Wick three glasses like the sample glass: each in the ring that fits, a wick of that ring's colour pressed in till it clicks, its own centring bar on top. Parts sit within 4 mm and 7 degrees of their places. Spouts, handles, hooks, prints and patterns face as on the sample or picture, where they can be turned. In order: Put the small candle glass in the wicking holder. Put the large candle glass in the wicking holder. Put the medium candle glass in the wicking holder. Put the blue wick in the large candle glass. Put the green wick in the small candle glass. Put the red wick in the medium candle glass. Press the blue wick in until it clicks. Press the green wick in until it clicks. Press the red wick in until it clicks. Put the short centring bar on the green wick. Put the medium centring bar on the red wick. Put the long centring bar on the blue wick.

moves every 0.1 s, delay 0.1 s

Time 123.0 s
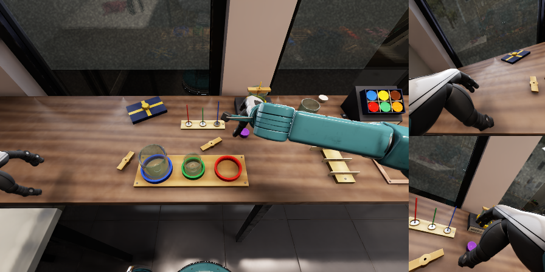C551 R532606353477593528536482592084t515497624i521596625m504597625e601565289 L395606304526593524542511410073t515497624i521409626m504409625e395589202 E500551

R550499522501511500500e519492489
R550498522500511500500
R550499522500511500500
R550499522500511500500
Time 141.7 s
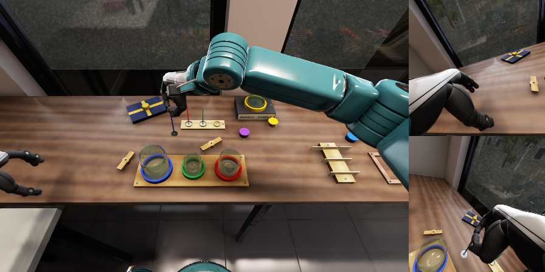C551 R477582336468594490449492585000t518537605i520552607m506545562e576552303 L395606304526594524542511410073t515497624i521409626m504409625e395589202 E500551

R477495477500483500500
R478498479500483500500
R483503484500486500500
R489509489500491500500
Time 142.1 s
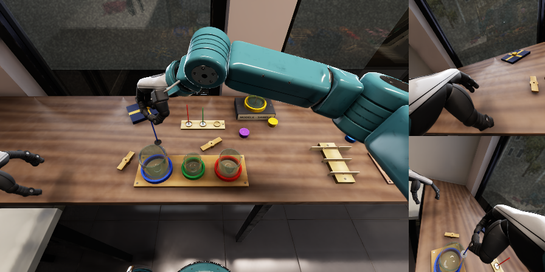C551 R467580326472594482429492570000t518537605i520552607m506545562e569550305 L395607304526594524542511410073t515497624i521409626m504409625e395589202 E500551

R494521494499496500500
R496532497
R498538498500500500500
R500538499
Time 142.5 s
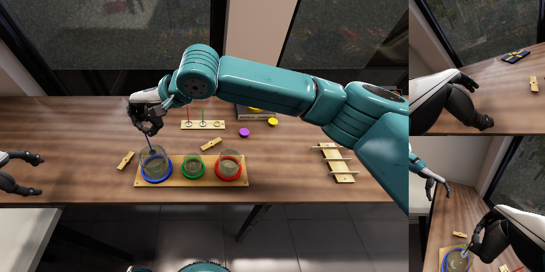C551 R464586323473594479423492564000t518537605i520552607m506545562e567555304 L395606304526593524542511410073t515497624i521409626m504409625e395589202 E500551

R501534500e502516495
R500528500e501512496
R500517500
hold
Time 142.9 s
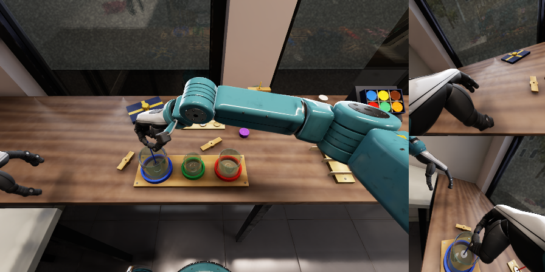C551 R464602322473594480423492564000t518537605i520552607m506545562e567562302 L395606304526593524542511410073t515497624i521409626m504409625e395589202 E500551

hold
hold
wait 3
R500504500
R499508500
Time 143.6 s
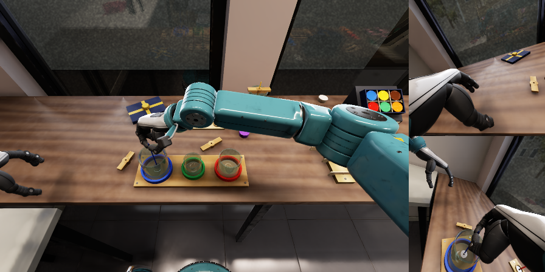C551 R464604322473594480423492564000t518537605i520552607m506545562e567563301 L395606304526593524542511410073t515497624i521409626m504409625e395589202 E500551

R499509499
R499506499
R500503500
hold
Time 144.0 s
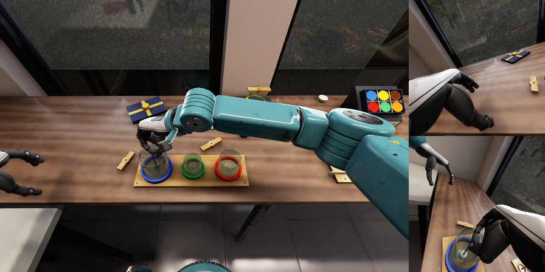C551 R463607322473594480423492564000t518537605i520552607m506545562e566565301 L395606304526593524542511410073t515497624i521409626m504409625e395589202 E500551

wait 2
Rt500502500
Rt500501500i500499500
Rt500499500i500501500
Rt500499500i500502500
R500500500t500498500i500502500
Rt500497501i500503500
Rt500494500i499507500m500500502
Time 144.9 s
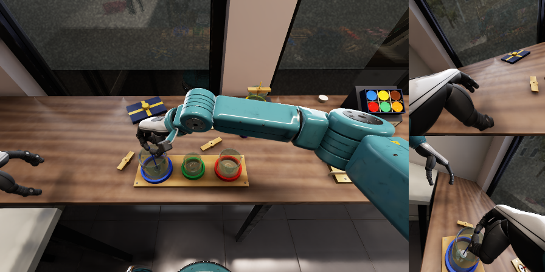C551 R463607322473594480423492564000t518536606i519553608m506545562e566565301 L395606304526593524542511410073t515497624i521409626m504409625e395589202 E500551

Rt500493501i499509500m500499506
Rt500496500m500498507
Rt500499500i499504500m500499507
Rm500500506
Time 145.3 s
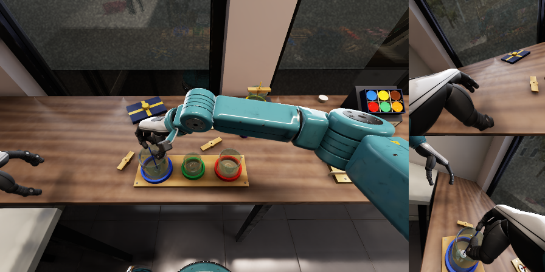C551 R463607322473594480423492564008t518529606i519562608m506543569e566565301 L395606304526593524542511410073t515497624i521409626m504409625e395589202 E500551

hold
hold
R500493500m500500501
R501486501500503500500
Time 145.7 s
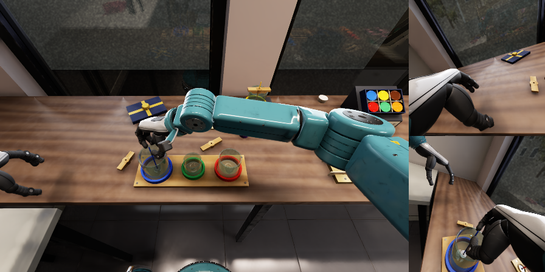C551 R463607322473594480423492564008t518530606i518563608m506543573e566565301 L395606304526593524542511410073t515497624i521409626m504409625e395589202 E500551

R505484506500508501500t500502499i500498499
R510486512500513501500t500501500i500499500
R517490522499515500500t500502500i500498500
R523496531499516500500t500500501i500500501
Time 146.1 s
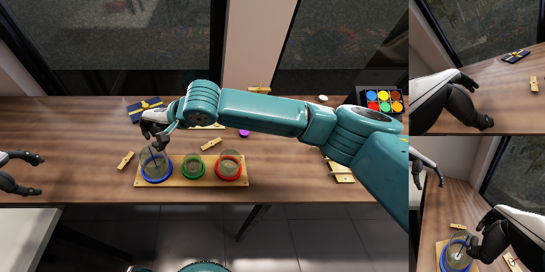C551 R466600326470594483433491574007t518531606i518562607m506543574e568563301 L395606304526593524542511410073t515497624i521409626m504409625e395589202 E500551

R526501535500516500500e514498499
R526504535500516500500e513499499
R526506536500516500500e510501498
R527506537500517500500e508502497
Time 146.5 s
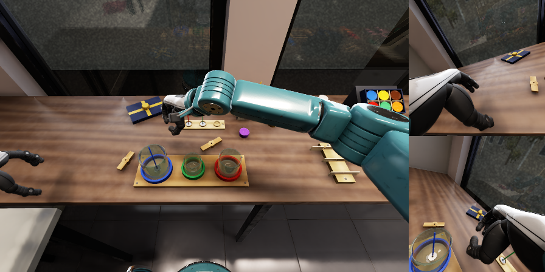C551 R477601341467594490452492587006t518531606i518562608m506543574e574562301 L395606303526593524542511410073t515497624i521409626m504409625e395589202 E500551

R528506537500518500500e506502498
R527506537500518500500e504502499
R526506536501516500500e502501499
R526506535501514500500
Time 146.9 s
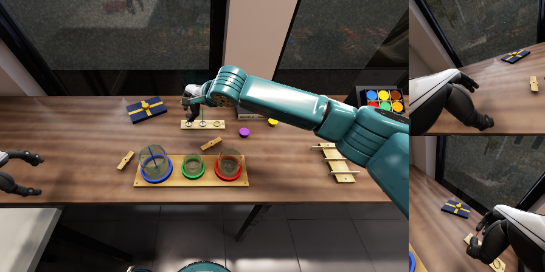C551 R487603355465594497473493596007t518531606i518562608m506543574e576563300 L395606303526593524542511410073t515497624i521409626m504409625e395589202 E500551

R525508533500514500500
R522511530500515500500
R515511521500512500500
R508510511501507500500
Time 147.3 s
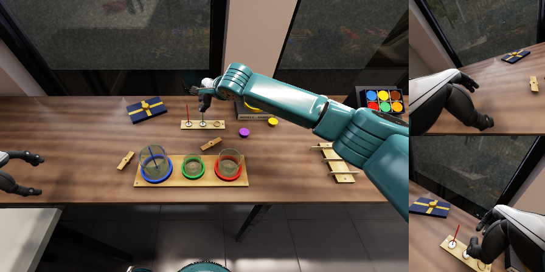C551 R498607371465594506497493600007t518531606i518562608m506543574e576564300 L395606304526594524542511410073t515497624i521409626m504409625e395589202 E500551

R503505504501503500500
R501502501
hold
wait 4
R499507500
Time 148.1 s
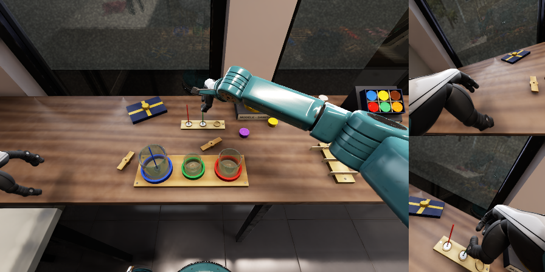C551 R500609373466594508501492600007t518531606i518562608m506543574e575565300 L395606304526593524542511410073t515497624i521409626m504409625e395589202 E500551

R499515499
R499518499
R499516500
R499510500
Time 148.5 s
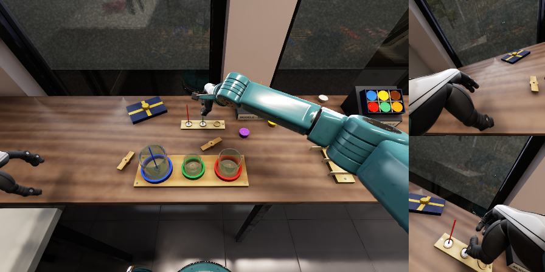C551 R500614373466594508501492600007t518531606i518562608m506543574e574568299 L395606304526593524542511410073t515497624i521409626m504409625e395589202 E500551

hold
hold
Rt499503500i500497500
Rt500505500i501495500
Ri501495500
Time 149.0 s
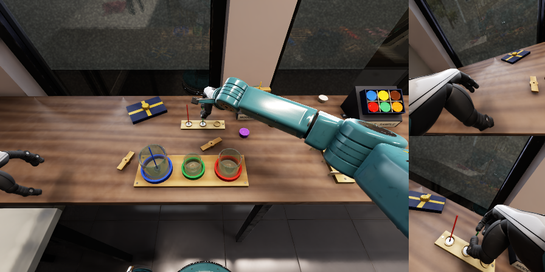C551 R499617373465594508501492600005t518532607i518561608m506543574e573569298 L395606304526593524542511410073t515497624i521409626m504409625e395589202 E500551

Rt500503500i501495500
Ri500495500
Rt500501500i500495500
Rt500502500i500495500
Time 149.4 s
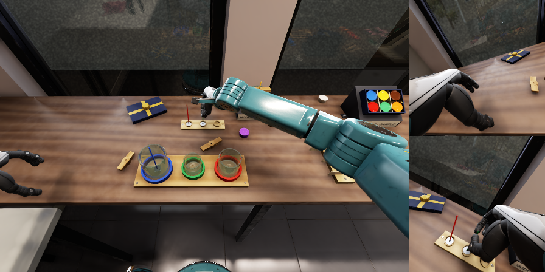C551 R499617373466594508501492600000t518536607i519555608m506543574e573569298 L395606304526593524542511410073t515497624i521409626m504409625e395589202 E500551

Rt500503500
Rt500499499i500499499
Rt500501498i501497497m500500499
Rt500503497i501496496m500500497
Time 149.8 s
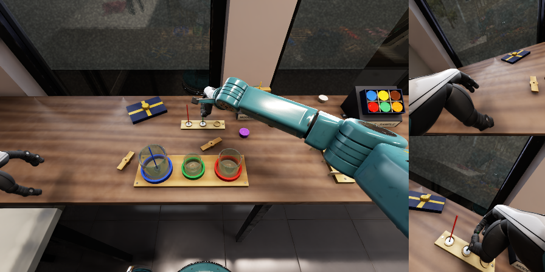C551 R499617373466594508501492600000t518537607i519552608m507543574e573569298 L395606304526593524542511410073t515497624i521409626m504409625e395589202 E500551

Ri501496498
Rm500500497
Rm500500497
Rt501503499m500500497
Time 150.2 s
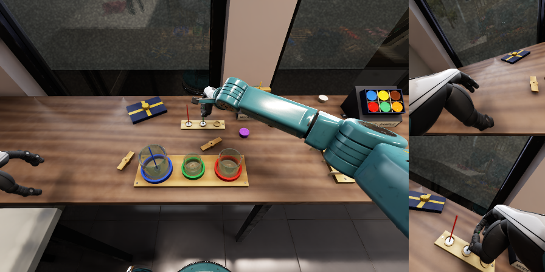C551 R499617373466594508501492600000t517537605i520551607m507543570e573569298 L395606304526593524542511410073t515497624i521409626m504409625e395589202 E500551

R500498500t501501500i500499500m500500497
R500487500m500501498
R500476500e505486506
R500471500t500502500i500498499
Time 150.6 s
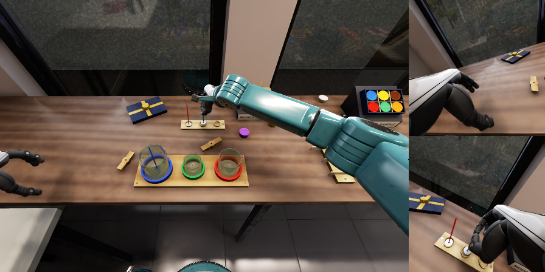C551 R499613373466594508501492600000t518537606i520551608m507544567e573568298 L395606304526593524542511410073t515497624i521409626m504409625e395589202 E500551

R500474500
R500484500
R500494500m500500501
R500500500499500500500
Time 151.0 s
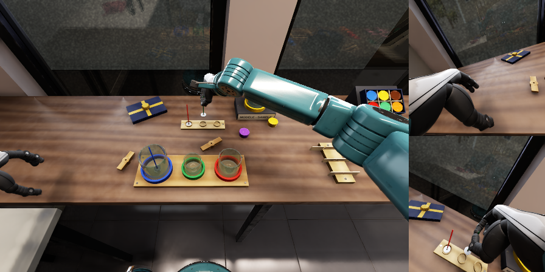C551 R499604373466594508501492600000t517537606i519551608m507544567e575563301 L395606304526593524542511410073t515497624i521409626m504409625e395589202 E500551

R500500500
hold
R500499499500499500500
R500492495500495500500
R498485489500491500500
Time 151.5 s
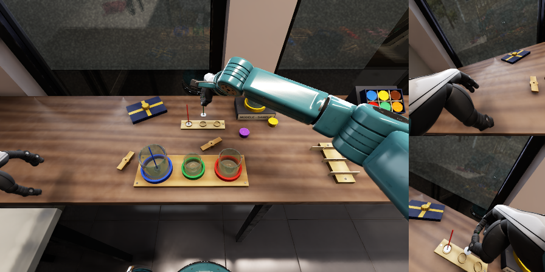C551 R499604373465594507500493600000t517537606i519551608m507544567e575562301 L395606304526593524542511410073t515497624i521409626m504409625e395589202 E500551

R496483475500488500500
R494486460500487500500
R493491451500486501500e523500493
R492496449500486501500t501503499e521501493
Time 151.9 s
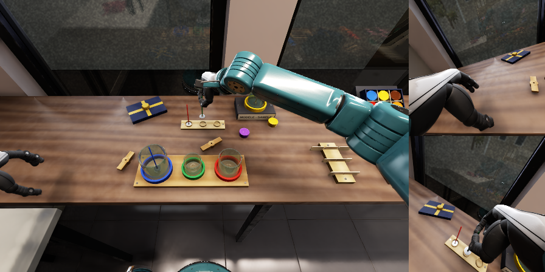C551 R498598365465594503487492599000t517537606i519551608m507544567e582561299 L395606303526593524542511410073t515497624i521409626m504409625e395589202 E500551

R492498449500486500500e518502493
R492499448499486500500t501504498i500497498m500500499e514503493
R491499448499486500500i501496498m500500498e512503493
R492501451499488500500t501504498m500500497e509504494
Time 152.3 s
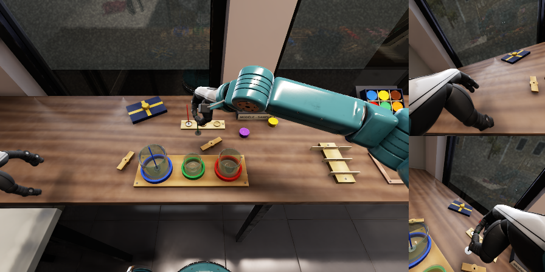C551 R495596340465593495465491593000t518538606i519551608m507544567e590562296 L395606303526593524542511410073t515497624i521409626m504409625e395589202 E500551

R494505463499490500500e507505495
R496510476499491501500t501504498m500501498e504506496
R498519488e503509495
R499526496t501502499i500498499
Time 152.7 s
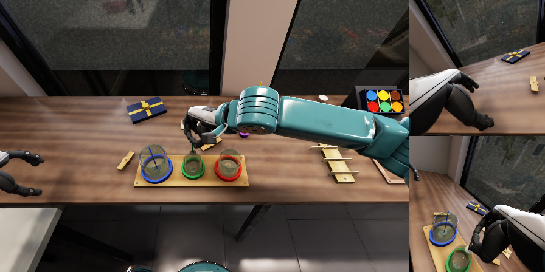C551 R492598324465593489451492587000t518538606i520550608m507544564e593564294 L395606304526593524542511410073t515497624i521409626m504409625e395589202 E500551

R500529500m500499502
R500526500m500499503
R500516500m500499503
hold
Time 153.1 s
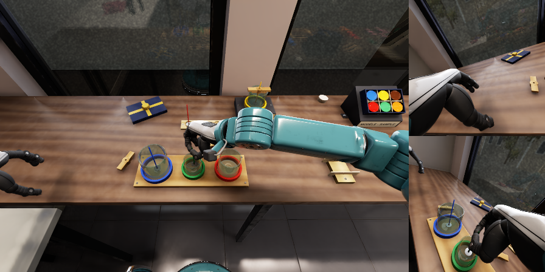C551 R492609323465593489450492586000t518538606i519551608m507544565e593570291 L395606303526593524542511410073t515497624i521409626m504409625e395589202 E500551

hold
hold
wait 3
R499503499500499502500
R499506499500499503500
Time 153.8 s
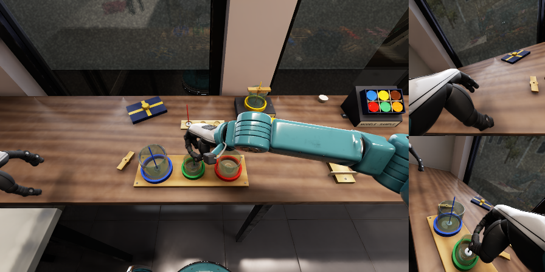C551 R492611323465593489450492586000t518538606i519551608m507544567e593571291 L395606304526593524542511410073t515497624i521409626m504409625e395589202 E500551

R500508499500500502500
R500507500
R500505500500500501500
hold
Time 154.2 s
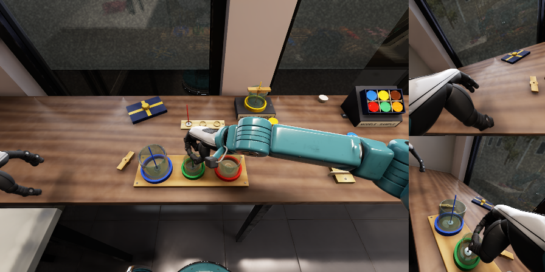C551 R492613322462592488450490586000t518538606i519551608m507544567e594573289 L395606304526593524542511410073t515497624i521409626m504409625e395589202 E500551

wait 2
Rt500501500i500499500
R500500500t499500500i500499500
Rt500499500i500501500
Rt500498500i500502500
Rt501498500i500503500
Rt500497500
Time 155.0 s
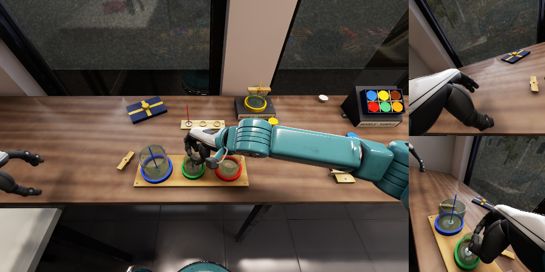C551 R491614322462592488450490586000t518536606i519552608m507544567e594573289 L395606304526593524542511410073t515497624i521409626m504409625e395589202 E500551

Rt500492501i499511500m500500503
R500499500t499493501m500500505
Rt499497500m500500505
Ri499503499m499500504
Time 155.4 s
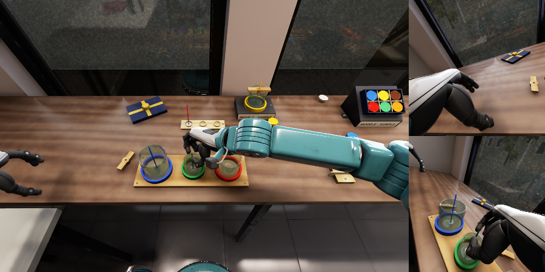C551 R491614322462592488450490586008t518530607i519561608m507544570e594573289 L395606304526593524542511410073t515497624i521409626m504409625e395589202 E500551

hold
Rt500501500m500500502
Rm500500501
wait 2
R500488500500502500500
R499476502500505499500
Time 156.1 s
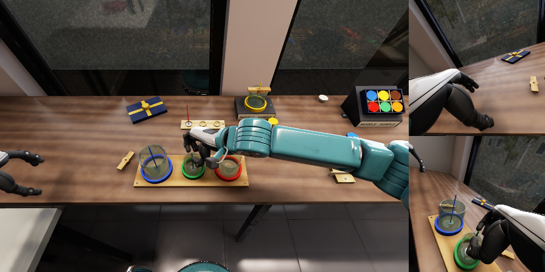C551 R492613322462592488450490586008t518530607i518564608m506543574e594573289 L395606304526593524542511410073t515497624i521409626m504409625e395589202 E500551

R498477511500507499500t500502499i500498499m500500499
R497485523500509499500t500501500i500499500m500500501
R497491537500512499500t500502499i500498499m500500499e484492512
R495495547500514499500t500504499i500497499m500500497e479492513
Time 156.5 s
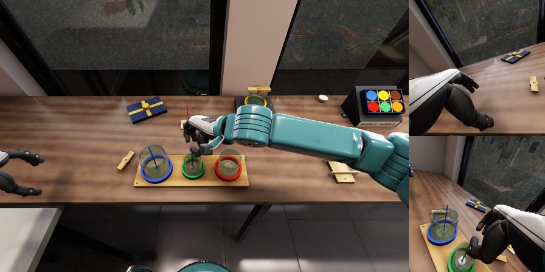C551 R491605327462592492458490590007t518531606i518563607m506543574e591570292 L395606304526593524542511410073t515497624i521409626m504409625e395589202 E500551

R494497551500514499500e474494513
R494497552500514499500t500499501i500500501m500500502e472494512
R495497552500515499500m500500502e469493511
R495497552500515499500m500500502e467491510
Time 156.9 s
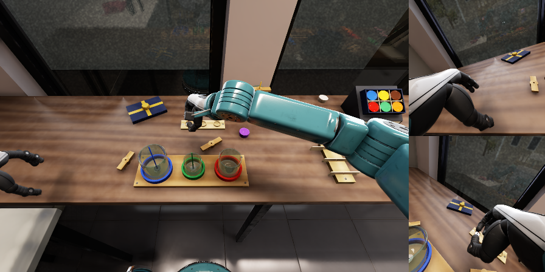C551 R489603348462593499477492597003t518534606i518561607m506543571e581567297 L395606303526594524542511410073t515497624i521409626m504409625e395589202 E500551

R495497548501514499500m500500501
R495498543501512499500
R497505529501508499500
R499511515501505500500
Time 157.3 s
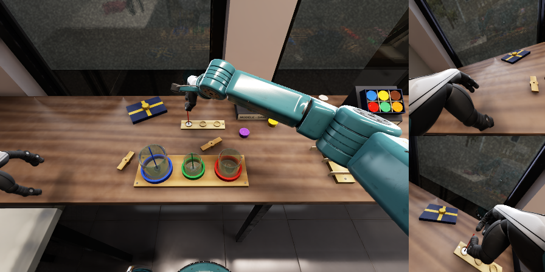C551 R486603369464593506497493600006t518532607i518562608m506543574e566563301 L395606304526594524542511410073t515497624i521409626m504409625e395589202 E500551

R500510505
hold
hold
hold
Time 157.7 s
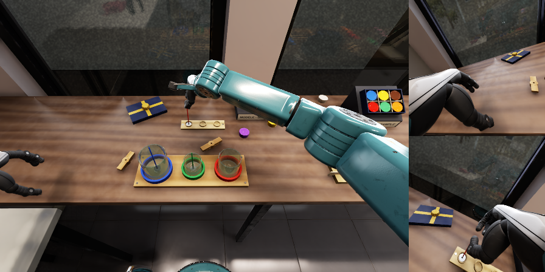C551 R486606373465593508501492600006t518532607i518562608m506543574e562564301 L395606304526593524542511410073t515497624i521409626m504409625e395589202 E500551

hold
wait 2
R499508500
R499515500
R499518500
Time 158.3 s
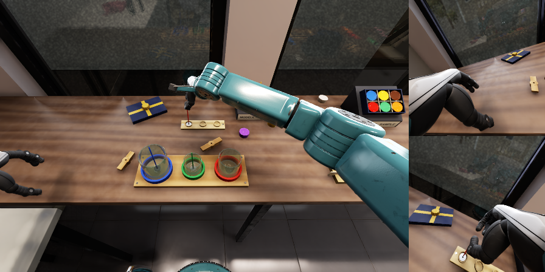C551 R486608373465593508501492600006t518532607i518562608m506543574e562565301 L395606304526593524542511410073t515497624i521409626m504409625e395589202 E500551

R499516499
R500510499
hold
R500500501500500499500
